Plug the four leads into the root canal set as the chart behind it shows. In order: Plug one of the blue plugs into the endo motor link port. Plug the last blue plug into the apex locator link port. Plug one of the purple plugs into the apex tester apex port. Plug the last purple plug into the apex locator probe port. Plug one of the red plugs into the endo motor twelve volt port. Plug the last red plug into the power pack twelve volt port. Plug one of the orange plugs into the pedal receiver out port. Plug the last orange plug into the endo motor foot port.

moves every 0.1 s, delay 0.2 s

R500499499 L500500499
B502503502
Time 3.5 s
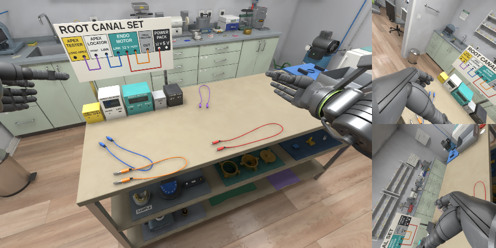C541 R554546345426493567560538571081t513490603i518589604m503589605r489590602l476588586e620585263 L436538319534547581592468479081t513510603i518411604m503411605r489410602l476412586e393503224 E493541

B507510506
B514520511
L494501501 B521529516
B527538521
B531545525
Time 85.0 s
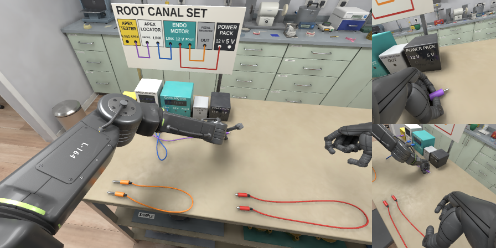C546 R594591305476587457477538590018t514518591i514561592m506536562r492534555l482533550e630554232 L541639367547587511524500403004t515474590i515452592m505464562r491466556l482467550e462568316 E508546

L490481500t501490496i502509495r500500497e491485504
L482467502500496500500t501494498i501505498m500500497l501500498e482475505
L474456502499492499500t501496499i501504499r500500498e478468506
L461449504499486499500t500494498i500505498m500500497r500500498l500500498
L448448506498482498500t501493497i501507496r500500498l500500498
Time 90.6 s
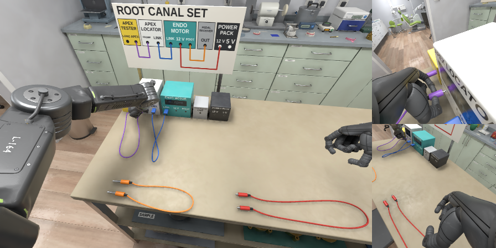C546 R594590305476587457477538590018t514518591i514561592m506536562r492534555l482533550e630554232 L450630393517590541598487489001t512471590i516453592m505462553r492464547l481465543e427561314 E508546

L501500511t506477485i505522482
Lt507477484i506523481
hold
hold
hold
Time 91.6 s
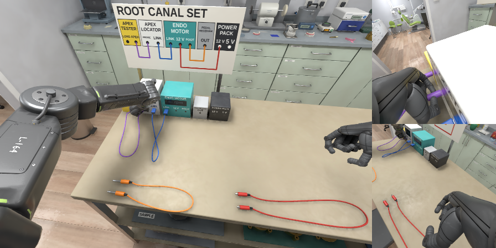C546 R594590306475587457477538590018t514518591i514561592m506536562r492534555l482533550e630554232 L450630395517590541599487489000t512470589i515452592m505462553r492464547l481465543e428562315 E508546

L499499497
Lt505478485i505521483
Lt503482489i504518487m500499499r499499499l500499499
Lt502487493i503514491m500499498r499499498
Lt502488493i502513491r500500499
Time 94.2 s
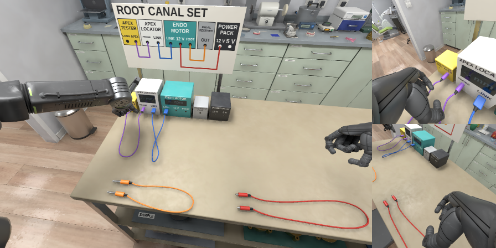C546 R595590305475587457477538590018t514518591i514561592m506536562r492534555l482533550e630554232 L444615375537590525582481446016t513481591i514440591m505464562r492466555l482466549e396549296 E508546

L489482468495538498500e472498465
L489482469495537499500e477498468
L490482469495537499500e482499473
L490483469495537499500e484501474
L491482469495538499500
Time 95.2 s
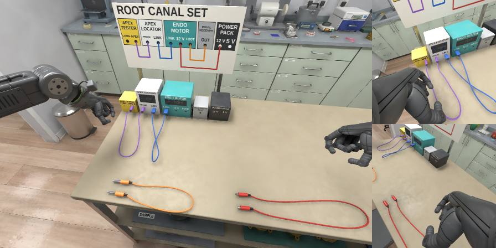C546 R595590305476587457477538590018t514518591i514561592m506536562r492534555l482533550e630554232 L436600346533589467491468406018t514482591i514439591m505464562r492467555l482467550e380549274 E508546

L491481463496531502500
L491482465497524502500
L492483468497516501500
L493487475498509501500
L496492484
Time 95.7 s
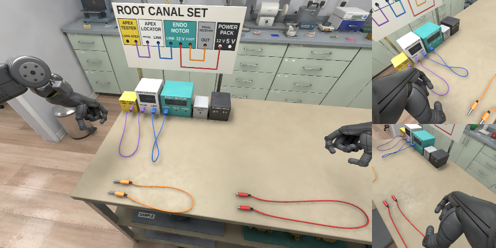C546 R595590305476587457477538590018t514518591i514561592m506536562r492534555l482533550e630554232 L432592331515588454457464417018t514482591i514439591m505464562r492467555l482467550e377550268 E508546

L498496492
hold
L499499499500501500500
hold
hold
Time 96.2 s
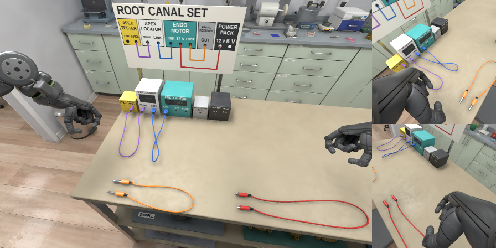C546 R595590305476587457477538590018t514518591i514561592m506536562r492534555l482533550e630554232 L431590328512587453454463419018t514482591i514439591m505464562r492467555l482467550e376551265 E508546

hold
hold
hold
L501500499
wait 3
B500501500
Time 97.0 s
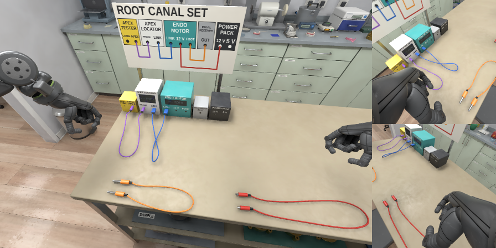C546 R595590305476587457477538590018t514518591i514561592m506536562r492534555l482533550e630554232 L431590328512587453454463419018t514482591i514439591m505464562r492467555l482467550e376551266 E508546

B500508500
B500520500
B500534500
B500545501
B500553501
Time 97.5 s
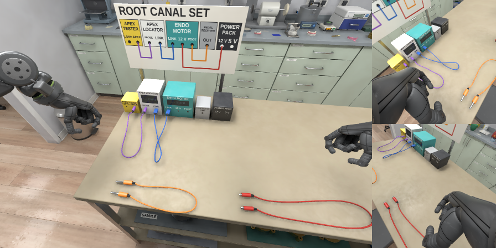C546 R593591306475587457477538590018t514518591i514561592m506536562r492534555l482533550e628554232 L430590328512587453454463419018t514482591i514439591m505464562r492467555l482467550e374551266 E508546

B500556501
B500554500
B500548500
B499539500
B499527501
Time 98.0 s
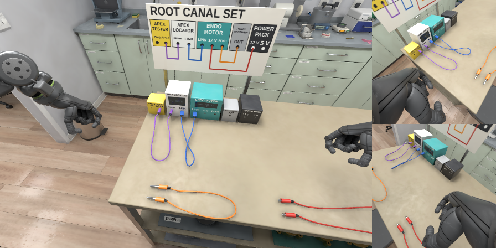C546 R595590305476587457477538590018t514518591i514561592m506536562r492534555l482533550e634554231 L431591328513587453454463419018t514482591i514439591m505464562r492467555l482467550e380551265 E508546

B500513500
hold
hold
hold
hold
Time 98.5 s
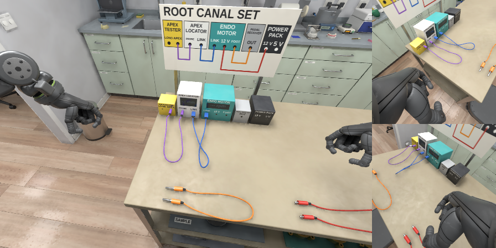C546 R595590305475587457477538590018t514518591i514561592m506536562r492534555l482533550e630554232 L431590328512587453454463419018t514482591i514439591m505464562r492467555l482467550e376551266 E508546

hold
hold
hold
hold
hold
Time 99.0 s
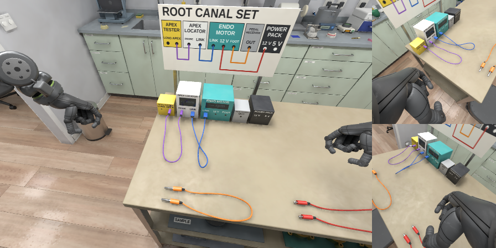C546 R595590305476587457477538590018t514518591i514561592m506536562r492534555l482533550e631554232 L431591328512587453454463419018t514482591i514439591m505464562r492467555l482467550e377551266 E508546

hold
hold
R501510492502502501500t501504500i501496500
R503522483505505503500t501507498i501493498r500500499
R506538472510510505500t500502500i500498500r500501500
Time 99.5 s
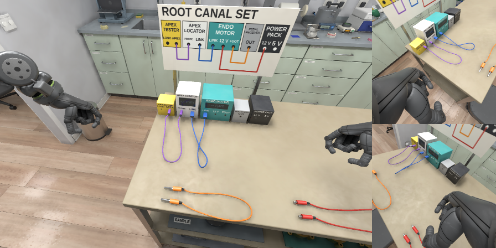C546 R595592304475587458478537590015t514520591i514559592m506536562r492534555l482533550e631554231 L431591328512587453454463419018t514482591i514439591m505464562r492467555l482467550e377551265 E508546

R508550463515514506500t500504498i500495498r500500499
R507561458520518507500t501511496i502489495m500500498r500500498l500500498
R504566457522520507500t500499500i500499500m499500500r500500501l500499500e483495427
R499563463521519506500i499504502r500500501l500500501
R495557472517516504500
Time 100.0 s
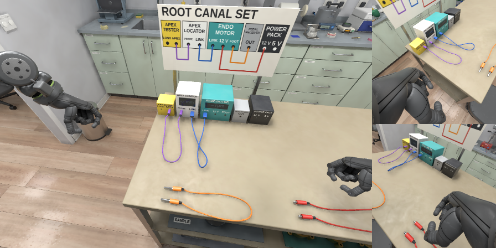C546 R597615291461591486496514599004t515527589i515551589m505536561r492534555l482533549e627554206 L431591328512587453454463419018t514482591i514439591m505464562r492467555l482467550e376551266 E508546

R491548482512511502500t500497501m500500501
R489538489
R491524494503503501500i500501500
hold
hold
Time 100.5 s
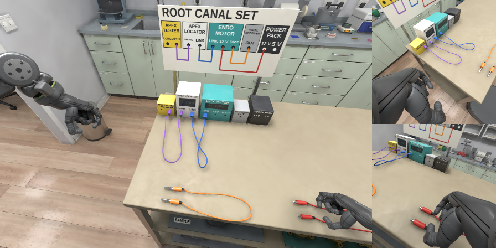C546 R593632286457590503508500600012t514522590i514557591m505536562r492534555l482533550e625553199 L431591328512587453454463419018t514482591i514439591m505464562r492467555l482467550e376551266 E508546

hold
hold
hold
R496506500500499500500
R492512501
R491516500501499500500
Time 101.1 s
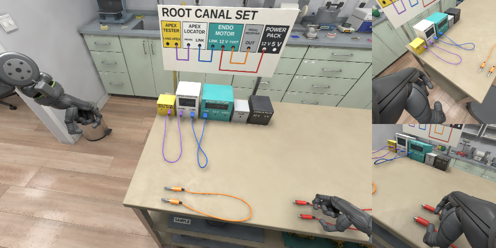C546 R593632286457590504509500600012t514522590i514557591m505536562r492534555l482533550e626554200 L431591328512587453454463419018t514482591i514439591m505464562r492467555l482467550e377551266 E508546

R491515500501499500500
R493513500
R494510499
R496506499
hold
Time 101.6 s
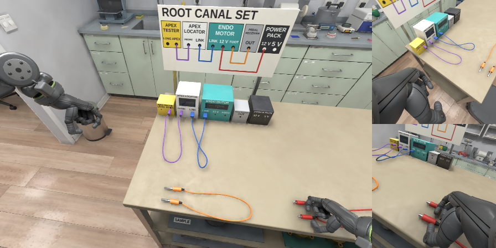C546 R590638286457590504507500600012t514522590i514557591m505536562r492534555l482533550e627556205 L431591328512587453454463419018t514482591i514439591m505464562r492467555l482467550e376551266 E508546

hold
R500501499t500502501i500498501
Rt500504501i500496501
Ri500496501
Rt500504500i501495500
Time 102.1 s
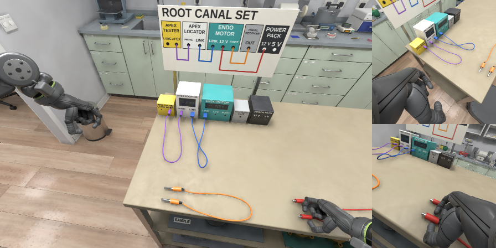C546 R589639286457590504507499600010t515523590i515555591m505536562r492534555l482533550e627557205 L431591328512587453454463419018t514482591i514439591m505464562r492467555l482467550e377551266 E508546

Ri501495500
Ri500495500
Rt499502500i500495500
Rt499499500i500499500
Rt500502499i501497498m500500499r500500499l500500499
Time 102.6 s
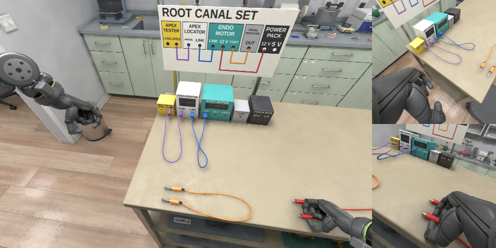C546 R589639286457590504507499600003t515527590i515549592m505536562r492534555l482533550e628557205 L431591328512587453454463419018t514482591i514439591m505464562r492467555l482467550e377551266 E508546

R499496501t500507497i501493496m500500497r500500497l500500498
R497488505t501510495i502490494
R492474511498503500500t500508496i501493496m500500497l501500498
R486460518495508500500t501506498i501495498m500500497r500500498l501500498
R479451528491515501500t500505499i500495499r500500498
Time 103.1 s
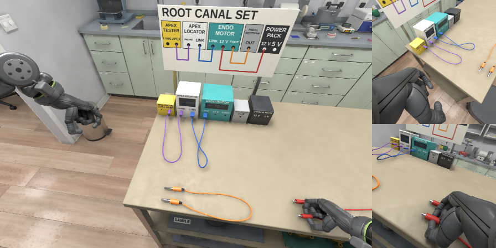C546 R588636288457590503508500600001t515528589i516547590m505536559r492534553l482533548e627556205 L431591328512587453454463419018t514482591i514439591m505464562r492467555l482467550e376551266 E508546

R471448540488522502500t501506498i501494498m500500497r500500498l500500498
R464453550486528504500t501507497i501493496r500500498l500500498
R459464558486532505500t501509496i502491495m500500497r500500498
R457476562485533507500t501510495i502491494r500500498l500500498
R456485562486534508500t501511495i502490494m500501498r500501498
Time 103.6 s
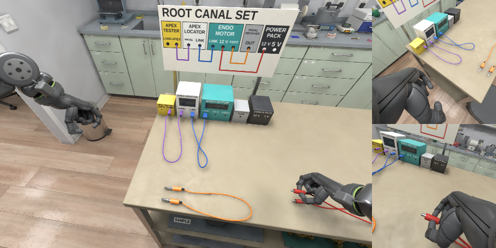C546 R578619302455589501532516593001t515528590i515547591m505536556r492534550l482533546e630558223 L431591328512587453454463419018t514482591i514439591m505464562r492467555l482467550e377551266 E508546

R456490561486534510500l500501498
R456492559487534511500t502512494i502489494e469491591
R456493558488534513500i501489494m500501499r499501499e462492582
R457494557489534514500
R457494557491534515500
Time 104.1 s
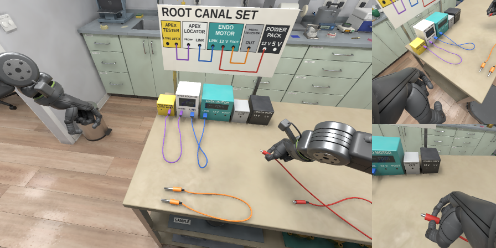C546 R558613330444582507569542559001t515528590i516547591m505537553r492535548l482534543e622553262 L431591328512587453454463419018t514482591i514439591m505464562r492467555l482467550e376551265 E508546

R456494558492534516500
R455496560494534517500
R455501563495534517500
R459512561497532517500e445517542
R468527556499529515500e448523534
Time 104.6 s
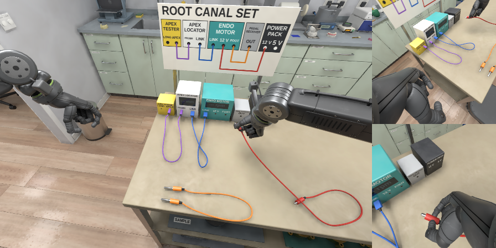C546 R541610353435572525576561521002t515528590i516547591m505538552r491535547l482534543e602554286 L431590327512587453454463419018t514482591i514439591m505464562r492467555l482467550e377551265 E508546

R479538545501524513500e458528523
R490543533501519510500e468529514
R498541522502513507500
R503535514
R504526508
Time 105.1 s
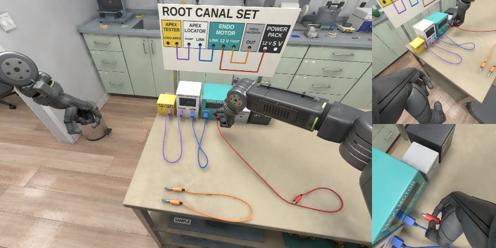C546 R530624374435560547565576492002t515528590i516547591m505538552r491535547l482534543e586565296 L431591327512587453454463419018t514482591i514439591m505464562r492467555l482467550e377551265 E508546

R504515504501501500500
Rt502510495i501491495r500501499l500501500
Rt502507498i501494498
Rt502505498i501496498
Ri501495498
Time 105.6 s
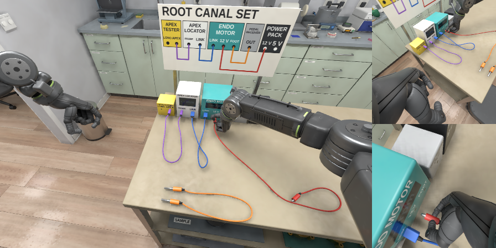C546 R530631377436559549564577491002t515528590i515547591m505538552r491536547l482535543e583569296 L431591327512587453454463419018t514482591i514439591m505464562r492467555l482467550e377551265 E508546

hold
Ri501494497
hold
R502499498
hold
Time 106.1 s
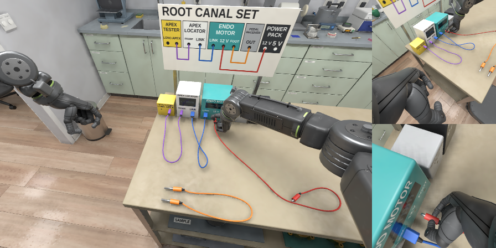C546 R530631377436559549564576491002t516528590i515547592m505538552r491536547l482535543e583569296 L431591327512587453454463419018t514482591i514439591m505464562r492467555l482467550e377551265 E508546

hold
R501499499
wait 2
R501499501
R502498503501501500500
R502497504
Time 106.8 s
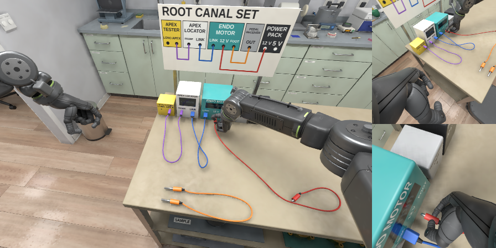C546 R531631377436559549564576491002t516528590i516547592m505538552r491536547l482535543e583569296 L431591327512587453454463419018t514482591i514439591m505464562r492467555l482467550e377551265 E508546

R502497505501501500500
R502498505501501500500
R502498505
R502499504
R501499504500501500500
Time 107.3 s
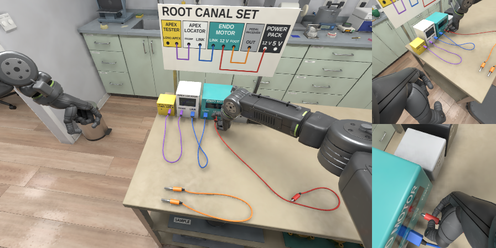C546 R531630380437559551564576491002t516528590i516547592m505538552r491536547l482535543e582569297 L431591327512587453454463419018t514482591i514439591m505464562r492467555l482467550e377551265 E508546

hold
hold
Rt500505499i501493496
R501499500t500507498i501492495
Rt501508497i502491494
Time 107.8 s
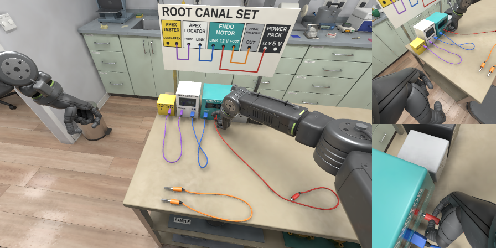C546 R531630381437559551564576490002t516528590i515547592m505538552r491536547l482535543e580569298 L431591327512587453454463419018t514482591i514439591m505464562r492467555l482467550e377551265 E508546

Rt501509496i502490494
Rt502512494i503488492
R501499501t503519489i504482486m500500501r500500501
R501499503t504524484i506478481
R502499505
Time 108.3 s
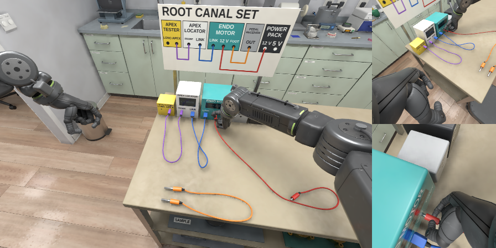C546 R531630381437559551564576490001t515528590i515547591m505538552r491536547l482535543e580569298 L431591327512587453454463419018t514482591i514439591m505464562r492467555l482467550e377551265 E508546

R502499507t504524484i506477481
R502499508r500500499
R503499509i506477480m500500499
R502500509
R502500509500500500500
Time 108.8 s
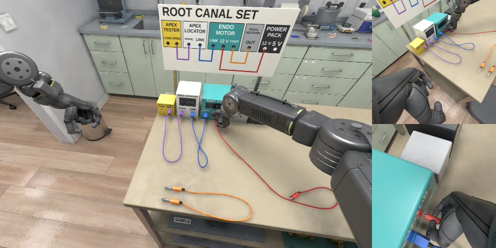C546 R532630384437559551564576490000t514530590i515548592m505538553r491536547l482535543e578570299 L431590328512587453454463419018t514482591i514439591m505464562r492467555l482467550e377551266 E508546

hold
hold
hold
hold
R502500502
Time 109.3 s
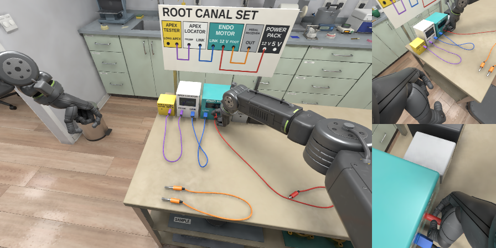C546 R532630386437559551564576490000t512530589i515548592m505538552r492536547l482535543e576570300 L431590328512587453454463419018t514482591i514439591m505464562r492467555l482467550e377551267 E508546

R501499498
R501499495
R501499494
hold
hold
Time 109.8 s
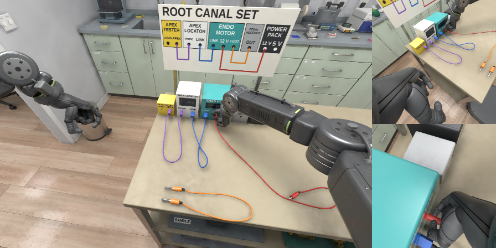C546 R532630383438559551564576490000t513530590i515547592m505538552r492536547l482535543e578570298 L431591327512587453454463420018t514482591i514439591m505464562r492467555l482467550e377551265 E508546

R501499496t504520487i505480485r500501499l500500499
hold
Rt504522485i505479483
Rt505524482i506477480
R501499498r500500501l500500501
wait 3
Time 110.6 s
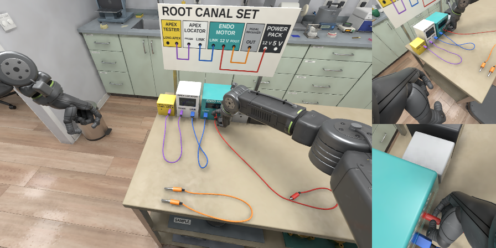C546 R532630383437559551564576490000t513530590i515547592m505538552r492536547l481535543e578569298 L431591327512587453454463419018t514482591i514439591m505464562r492467555l482467550e377551264 E508546

Rt502515491i503484490
Rt500503499i500497499
Rt500499500i500501500
Rt500498500
Rt500498499i500502499
Rt500498499i500502499
Rt500495500i499506499m500499503r500499502l500499502
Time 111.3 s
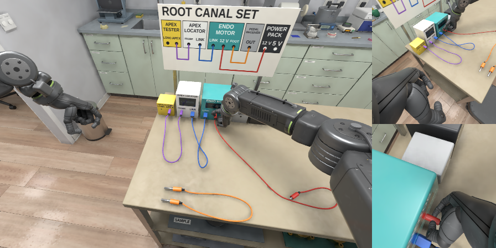C546 R532630383437559551564576490004t513527590i515550592m505538552r492537547l481535543e578570298 L431591327512587453454463419018t514482591i514439591m505464562r492467555l482467550e377551265 E508546

Rt501496501m500499506r500499503
Rt501499501i499503500m500499507r500498505l501498504
Rm500499506r500500503l501499502
R503496496m500500504r500499505l501498503
R510490489m500500503r500499503l501499502
R519483480500497499500r500499503
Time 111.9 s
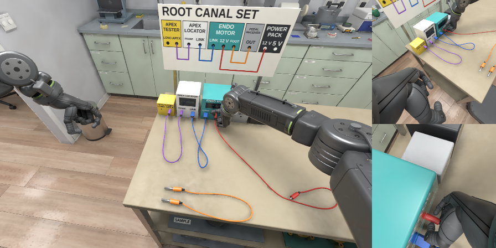C546 R532630383437559551564576490009t514524591i514555592m505536560r492535552l482533547e579569298 L431591327512587453454463419018t514482591i514439591m505464562r492467555l482467550e377551265 E508546

R528477470500489496500l500500501
R533474463500480493500l500500501
R534475458500473490500
R534479457501468488500t500498500i500502500e544481472
R533485458502466487500l500501501
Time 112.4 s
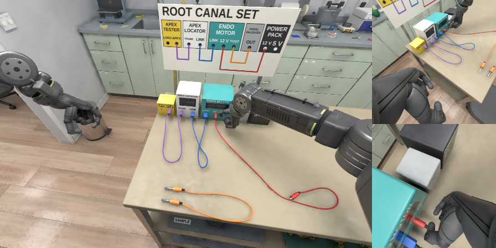C546 R542621372434563540569572502008t514524591i514555592m505536562r492534555l482532549e595564291 L431591327512587453454463419018t514482591i514439591m505464562r492467555l482467550e377551265 E508546

R532490460503466487500t500498500
R531494462504466488500
R530496463506466489500
R529498464507466489500
R528500465508466490500
